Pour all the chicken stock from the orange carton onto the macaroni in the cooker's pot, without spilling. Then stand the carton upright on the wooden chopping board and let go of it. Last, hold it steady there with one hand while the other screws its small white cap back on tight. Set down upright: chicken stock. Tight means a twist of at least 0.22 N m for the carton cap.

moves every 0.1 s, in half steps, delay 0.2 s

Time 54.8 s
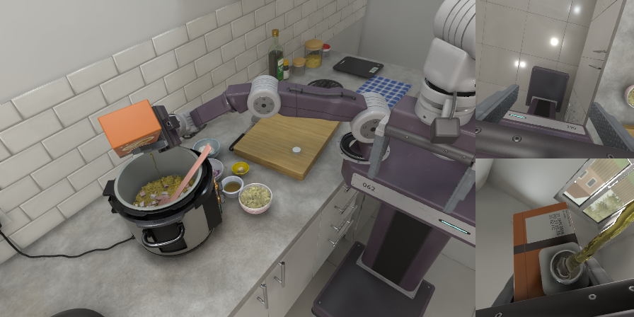C544 R430596374475449418535574443061e507608423 L561604332500600501426499567110e619560345

hold
hold
hold
hold
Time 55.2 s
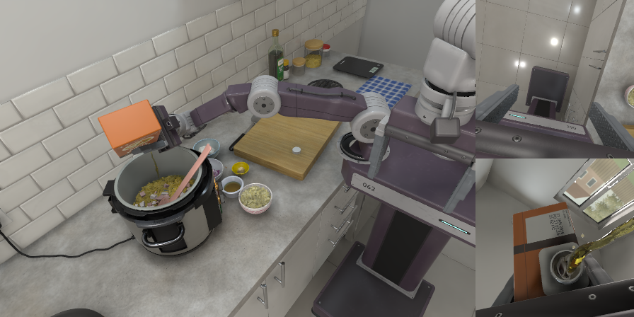C544 R430596374475449418535574443061e507608423 L561604332500600501426499567110e619560345

hold
hold
hold
hold
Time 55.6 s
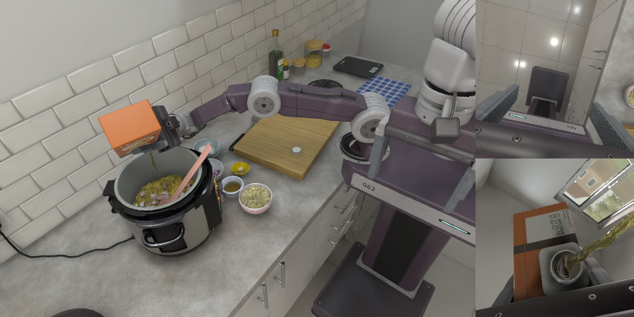C544 R430596374475449418535574443061e507608423 L561604332500600501426499567110e619560345

hold
hold
hold
hold
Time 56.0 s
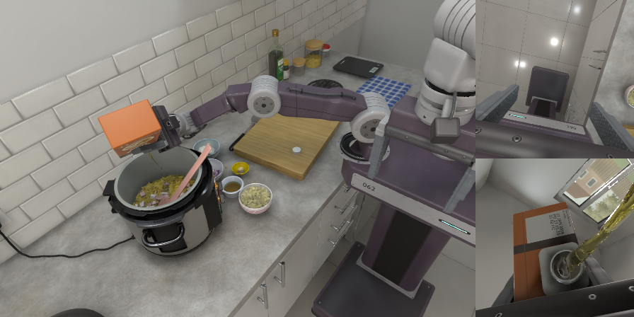C544 R430596374475449418535574443061e507608423 L561604332500600501426499567110e619560345

hold
hold
hold
hold
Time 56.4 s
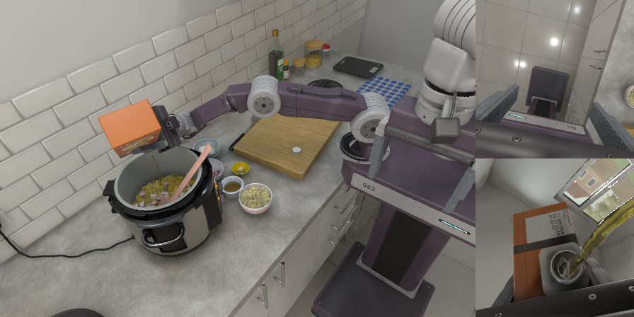C544 R430596374475449418535574443061e507608423 L561604332500600501426499567110e619560345

hold
hold
hold
hold
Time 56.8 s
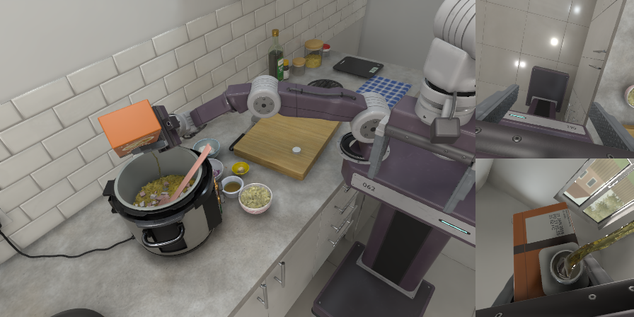C544 R430596374475449418535574443061e507608423 L561604332500600501426499567110e619560345

hold
hold
hold
hold
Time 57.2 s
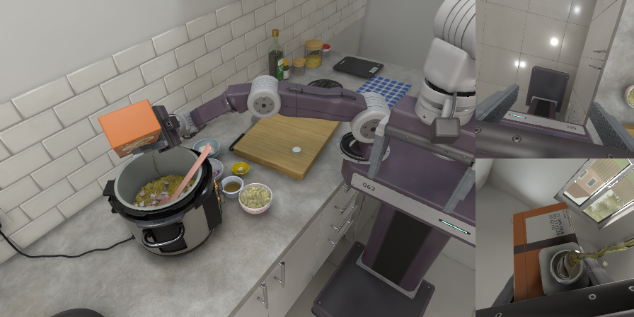C544 R430596374475449418535574443061e507608423 L561604332500600501426499567110e619560345

hold
hold
hold
hold
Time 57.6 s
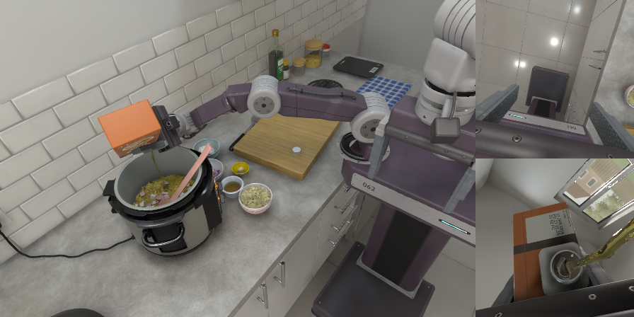C544 R430596374475449418535574443061e507608423 L561604332500600501426499567110e619560345

hold
hold
hold
hold
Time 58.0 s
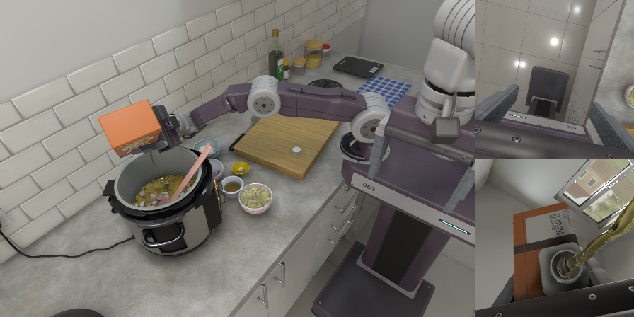C544 R430596374475449418535574443061e507608423 L561604332500600501426499567110e619560345

hold
hold
hold
hold
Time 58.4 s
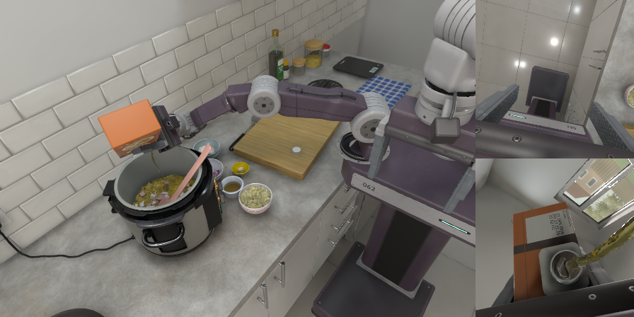C544 R430596374475449418535574443061e507608423 L561604332500600501426499567110e619560345

hold
hold
hold
hold
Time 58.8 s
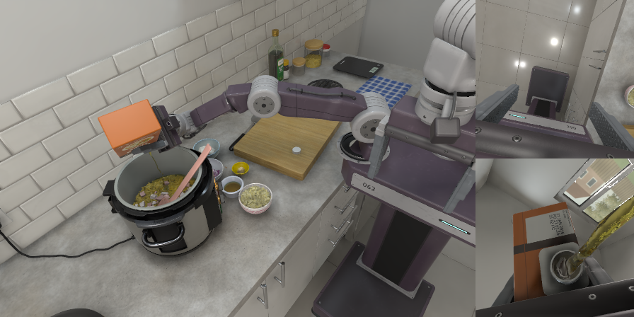C544 R430596374475449418535574443061e507608423 L561604332500600501426499567110e619560345

hold
hold
hold
hold
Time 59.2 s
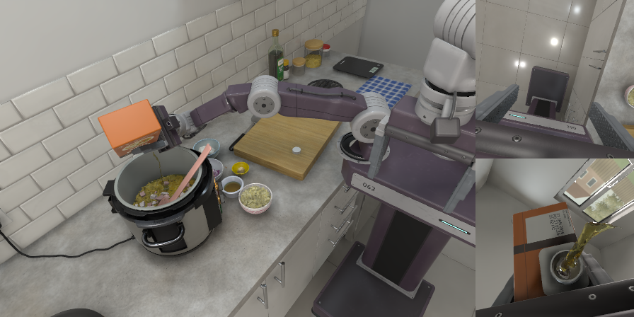C544 R430596374475449418535574443061e507608423 L561604332500600501426499567110e619560345

hold
hold
hold
hold
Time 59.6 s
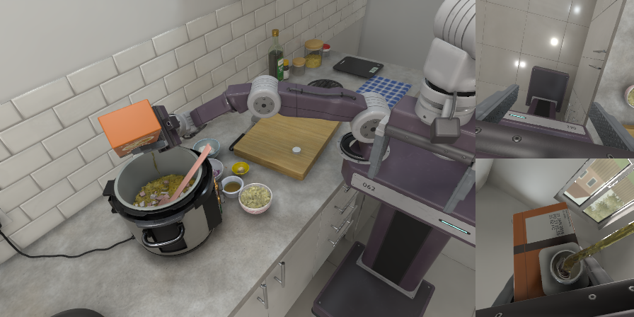C544 R430596374475449418535574443061e507608423 L561604332500600501426499567110e619560345

hold
hold
hold
hold
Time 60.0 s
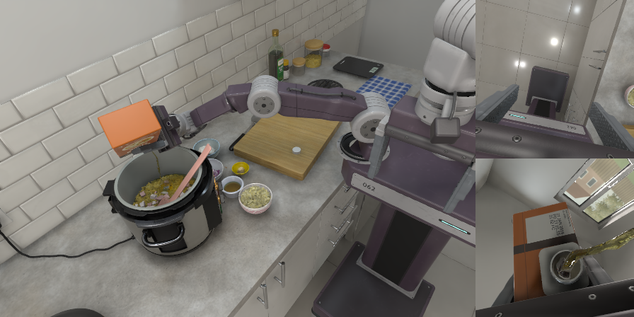C544 R430596374475449418535574443061e507608423 L561604332500600501426499567110e619560345

hold
hold
hold
hold
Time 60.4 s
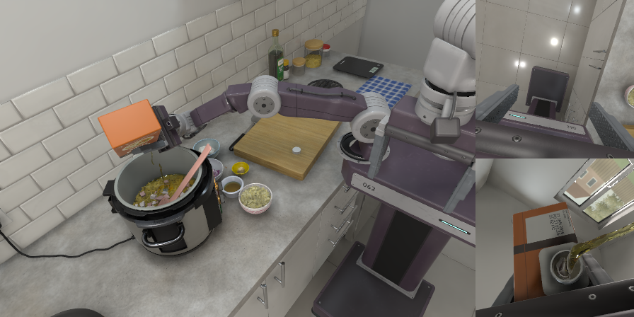C544 R430596374475449418535574443061e507608423 L561604332500600501426499567110e619560345

hold
hold
hold
hold
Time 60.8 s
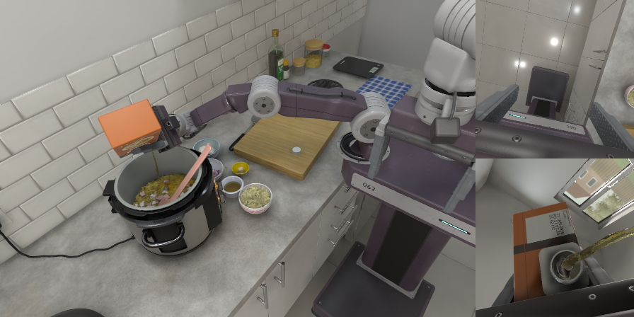C544 R430596374475449418535574443061e507608423 L561604332500600501426499567110e619560345

hold
hold
hold
hold
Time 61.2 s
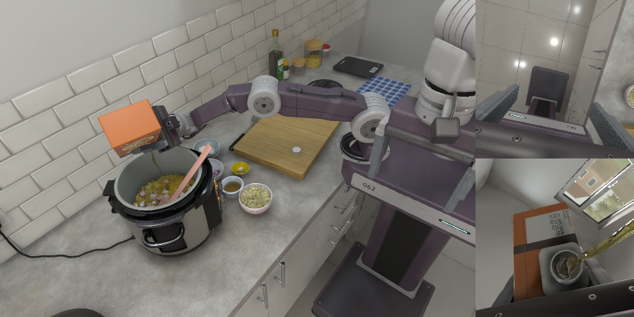C544 R430596374475449418535574443061e507608423 L561604332500600501426499567110e619560345

hold
hold
hold
hold
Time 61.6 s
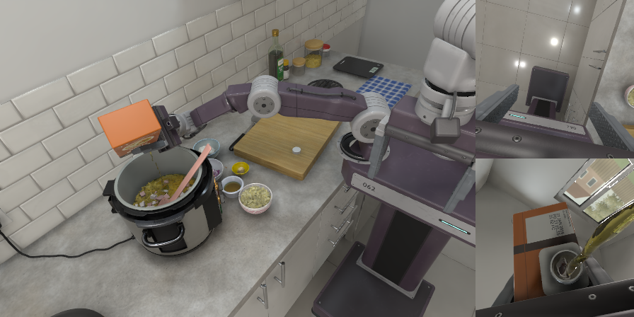C544 R430596374475449418535574443061e507608423 L561604332500600501426499567110e619560345

hold
hold
hold
hold
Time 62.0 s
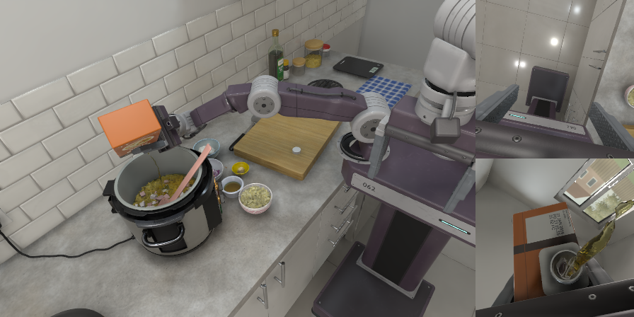C544 R430596374475449418535574443061e507608423 L561604332500600501426499567110e619560345

hold
hold
hold
hold
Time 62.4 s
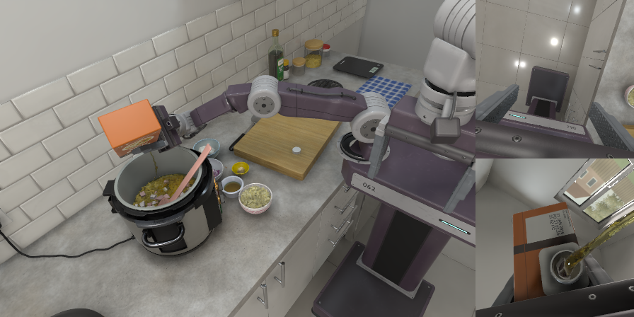C544 R430596374475449418535574443061e507608423 L561604332500600501426499567110e619560345

hold
hold
hold
hold
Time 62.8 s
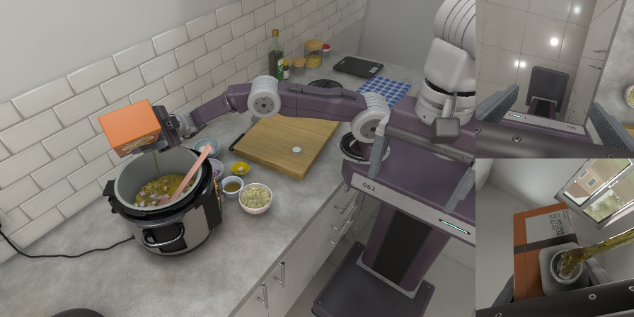C544 R430596374475449418535574443061e507608423 L561604332500600501426499567110e619560345

hold
hold
hold
hold
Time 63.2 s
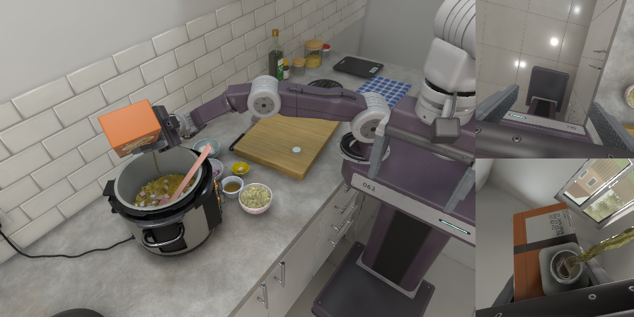C544 R430596374475449418535574443061e507608423 L561604332500600501426499567110e619560345

hold
hold
hold
hold
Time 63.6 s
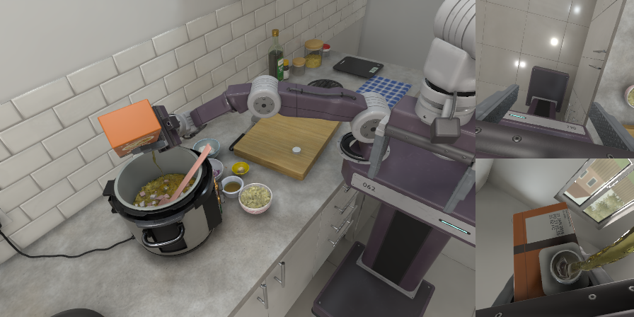C544 R430596374475449418535574443061e507608423 L561604332500600501426499567110e619560345

hold
hold
hold
hold
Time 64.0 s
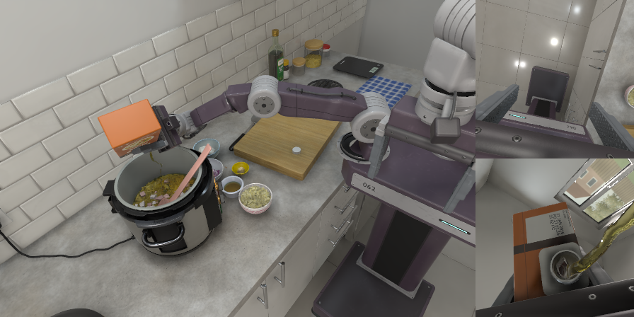C544 R430596374475449418535574443061e507608423 L561604332500600501426499567110e619560345

hold
hold
hold
hold
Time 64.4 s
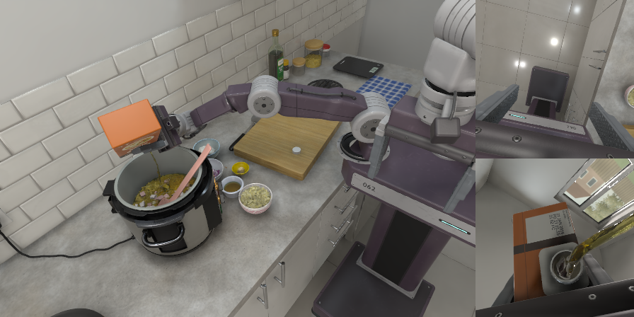C544 R430596374475449418535574443061e507608423 L561604332500600501426499567110e619560345

hold
hold
hold
hold
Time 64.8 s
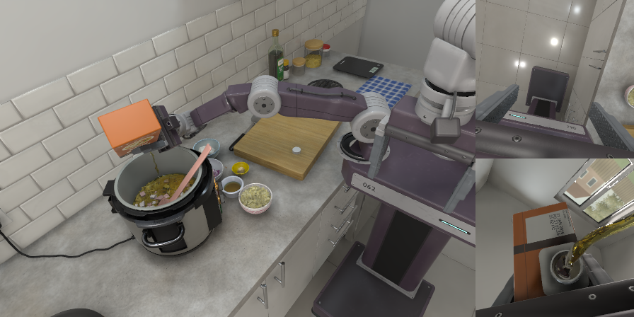C544 R430596374475449418536574443061e507608423 L561604332500600501426499567110e619560345

hold
hold
hold
hold
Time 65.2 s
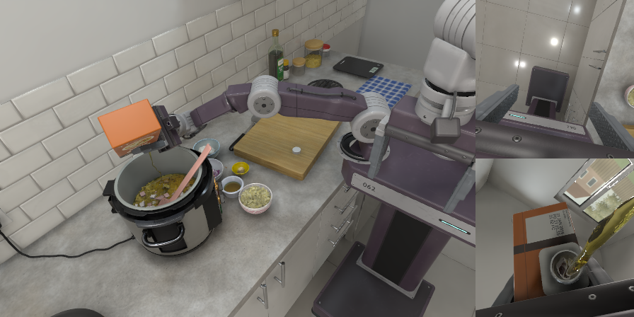C544 R430596374475449418536574443061e507608423 L561604332500600501426499567110e619560345

hold
hold
hold
hold
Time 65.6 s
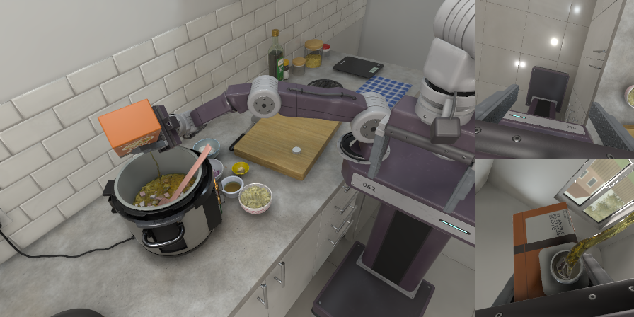C544 R430596374475449418536574443061e507608423 L561604332500600501426499567110e619560345

hold
hold
hold
hold
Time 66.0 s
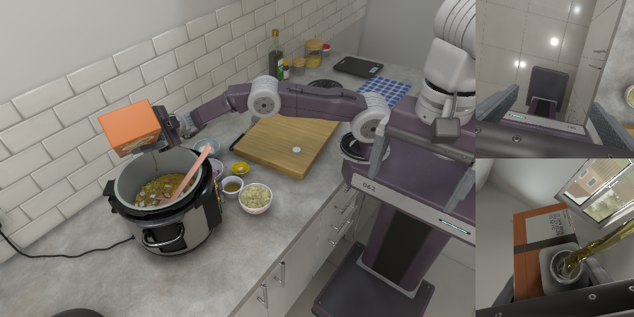C544 R430596374475449418536574443061e507608423 L561604332500600501426499567110e619560345

hold
hold
hold
hold
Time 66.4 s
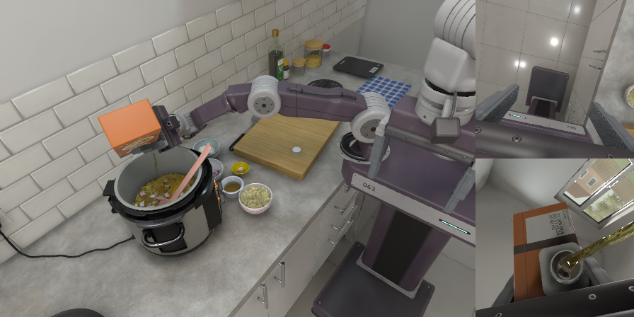C544 R430596374475449418536574443061e507608422 L561604332500600501426499567110e619560345

hold
hold
hold
hold
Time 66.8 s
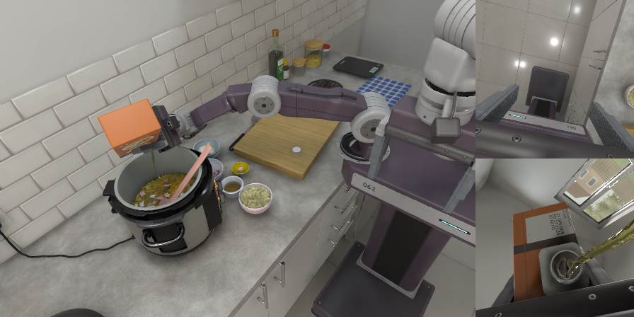C544 R430596374475449418536574443061e507608422 L561604332500600501426499567110e619560345

hold
hold
hold
hold
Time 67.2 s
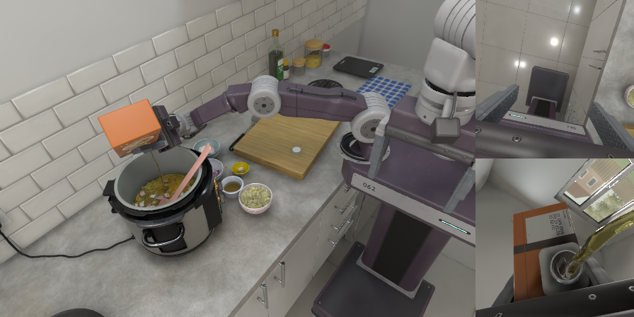C544 R430596374475449418536574443061e507608422 L561604332500600501426499567110e619560345

hold
hold
hold
hold
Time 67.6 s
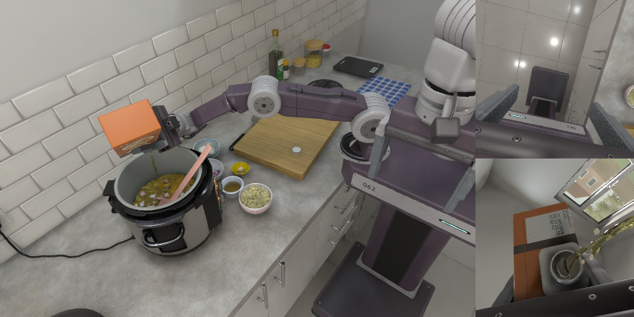C544 R430596374475449418536574443061e507608422 L561604332500600501426499567110e619560345

hold
hold
hold
hold
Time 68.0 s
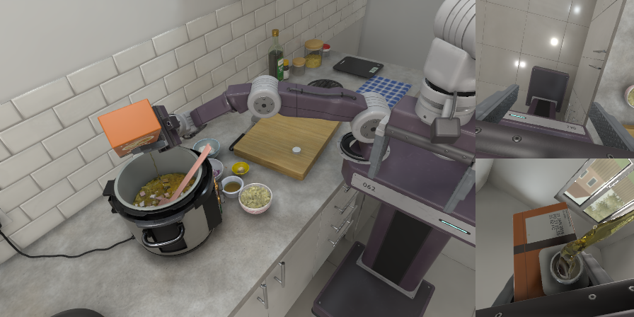C544 R430596374475449418536574443061e507608422 L561604332500600501426499567110e619560345

hold
hold
hold
hold
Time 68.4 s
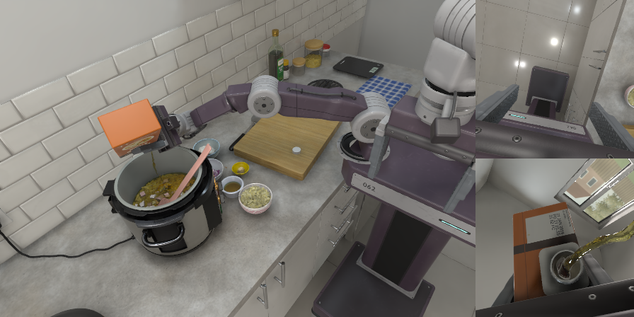C544 R430596374475449418536574443061e507608422 L561604332500600501426499567110e619560345

hold
hold
hold
hold
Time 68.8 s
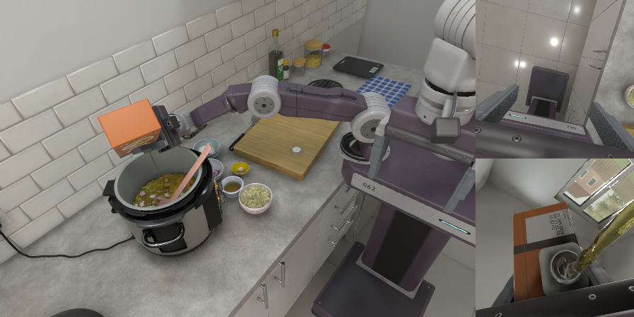C544 R430596374475449418536574443061e507608422 L561604332500600501426499567110e619560345

hold
hold
hold
hold
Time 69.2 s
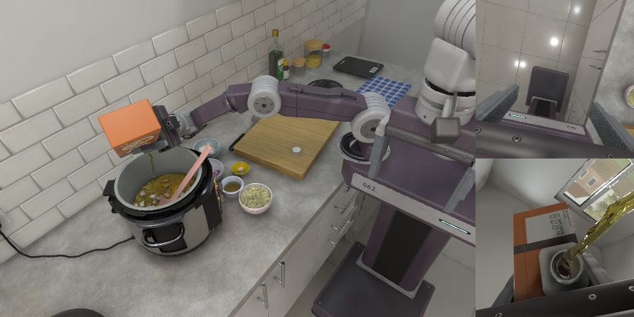C544 R430596374475449418536574443061e507608422 L561604332500600501426499567110e619560345

hold
hold
hold
hold
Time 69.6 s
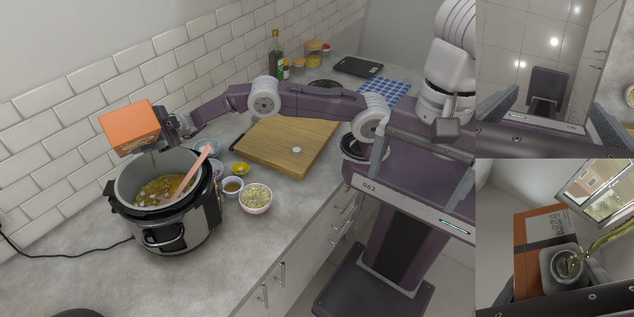C544 R430596374475449418536574443061e507608422 L561604332500600501426499567110e619560345

hold
hold
hold
hold
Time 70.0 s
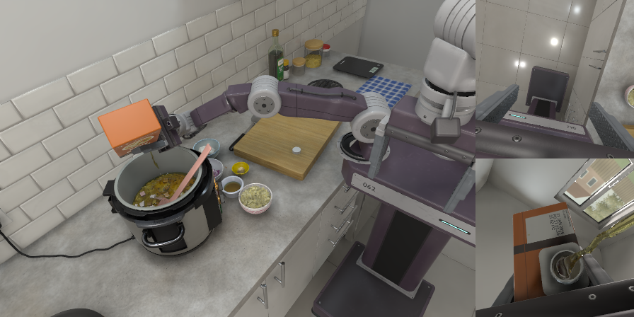C544 R430596374475449418536574443061e507608422 L561604332500600501426499567110e619560345

hold
hold
hold
hold
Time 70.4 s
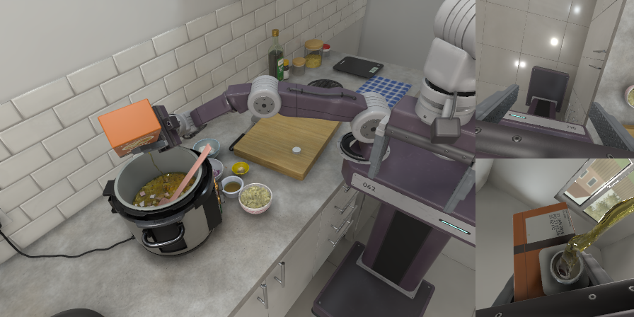C544 R430596374475449418536574443061e507608422 L561604332500600501426499567110e619560345

hold
hold
hold
hold
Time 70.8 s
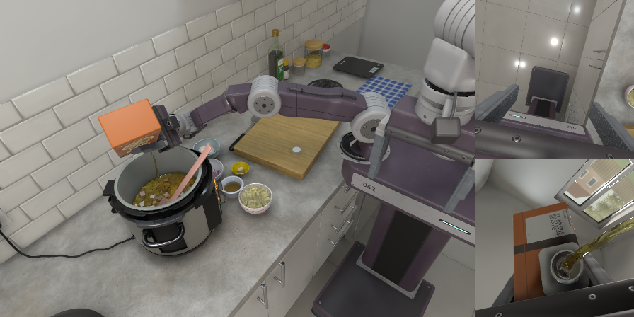C544 R430596374475449418536574443061e507608422 L561604332500600501426499567110e619560345

hold
hold
hold
hold
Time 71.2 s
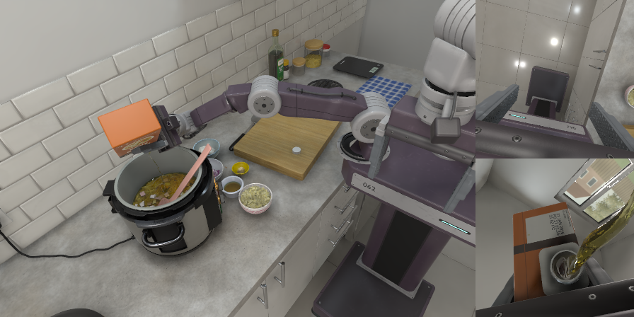C544 R430596374475449418536574443061e507608422 L561604332500600501426499567110e619560345

hold
hold
hold
hold
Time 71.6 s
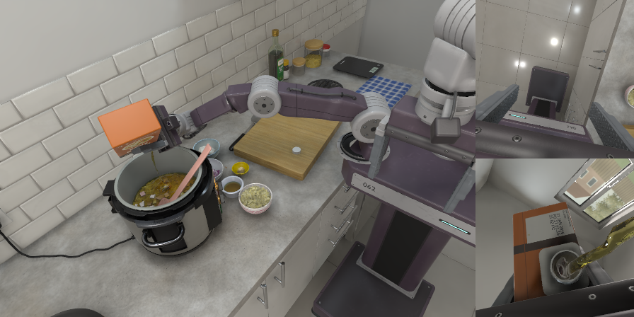C544 R430596374475449418536574443061e507608422 L561604332500600501426499567110e619560345

hold
hold
hold
hold
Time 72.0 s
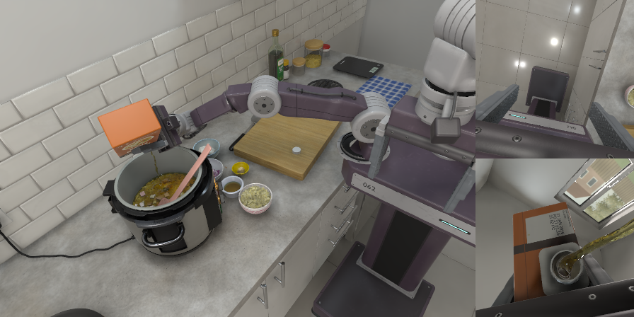C544 R430596374475449418536574443061e507608422 L561604332500600501426499567110e619560345

hold
hold
hold
hold
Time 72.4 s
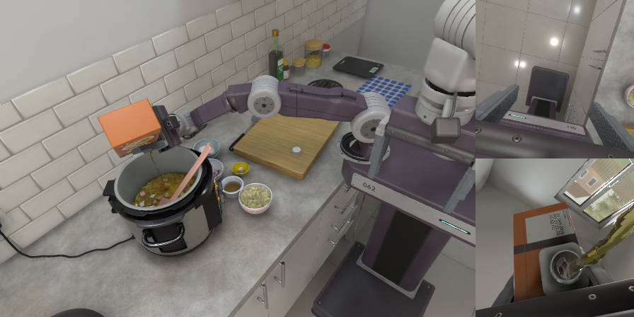C544 R430596374475449418536574443061e507608422 L561604332500600501426499567110e619560345

hold
hold
hold
hold
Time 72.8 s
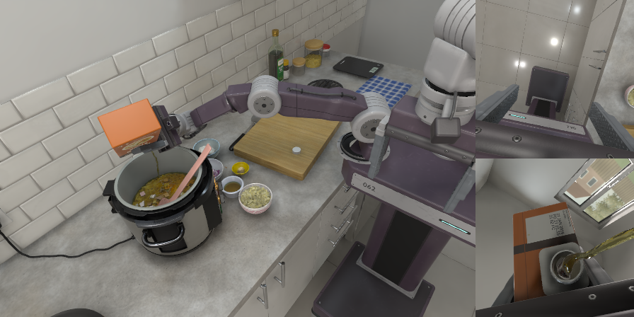C544 R430596374475449418536574443061e507608422 L561604332500600501426499567110e619560345

hold
hold
hold
hold
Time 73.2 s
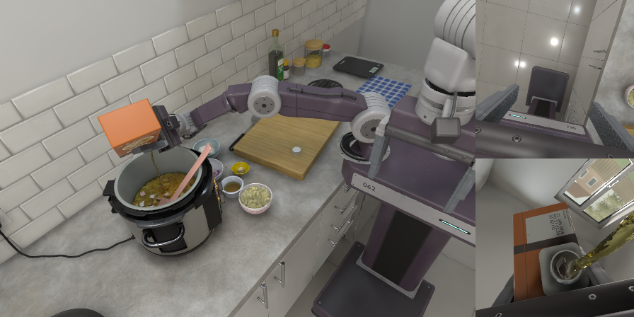C544 R430596374475449418536574443061e507608422 L561604332500600501426499567110e619560345

hold
hold
hold
hold
